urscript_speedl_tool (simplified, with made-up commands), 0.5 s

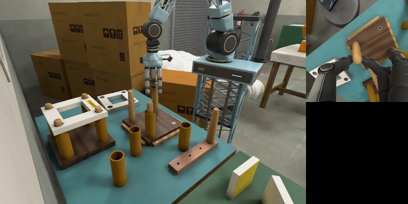R 2 375 902, 3 100 -5, 2 -5 -100, 17, tips 0 -21 175, 30 95 176, 0 19 177, -30 105 172. Base. Camera 1453, 0 47 88, 100 0 0

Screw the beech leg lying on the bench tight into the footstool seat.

speedl(in_tool([0.007, -0.015, -0.001, -0.04, -0.10, 1.69]), a=5)
rq_move(252)
set_thumb([0.000, 0.000, 0.000])
set_index([0.000, 0.000, 0.000])
set_middle([0.000, 0.000, 0.000])
set_ring([0.000, 0.000, 0.000])
set_base([0.000, 0.000, 0.000])
